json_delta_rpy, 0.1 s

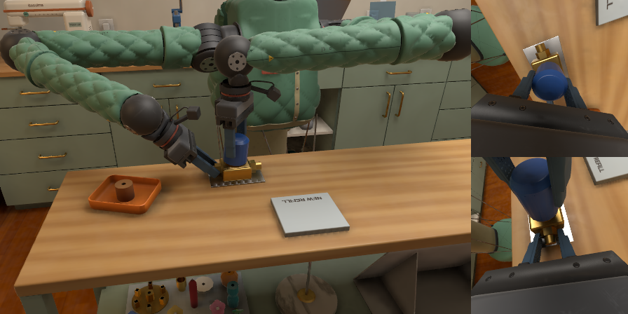R 568 -338 28, 7 71 -70, 100 -10 0, 32. L 574 -281 80, 1 0 -100, 80 -60 1, 56. Base. Camera 1342 -480 478, -85 22 -47, 25 97 -1

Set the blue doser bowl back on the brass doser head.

{"right": {"grip": 0.16}, "left": {"position": {"x": 0.0, "y": -0.2, "z": 1.3}, "rotation": {"roll": 1.1, "pitch": -0.6, "yaw": 0.0}, "grip": 0.40}}
